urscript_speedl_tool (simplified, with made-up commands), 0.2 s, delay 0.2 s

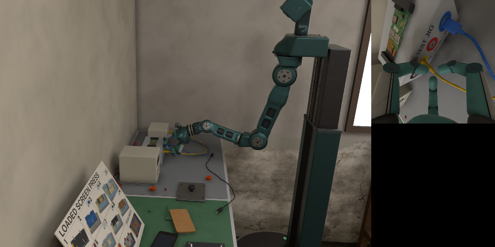R -65 747 1709, -57 82 3, 82 57 -4, 21, tips 0 -19 136, 16 9 137, -16 9 137. Base. Camera 791, 1 33 95, 100 -3 0

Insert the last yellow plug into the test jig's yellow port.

speedl(in_tool([0.002, -0.006, -0.078, 0.00, 0.00, 0.00]), a=5)
rq_move(216)
set_thumb([0.000, 0.014, -0.004])
set_index([0.000, 0.000, 0.000])
set_middle([0.000, 0.000, 0.000])
set_base([0.000, 0.000, 0.00])
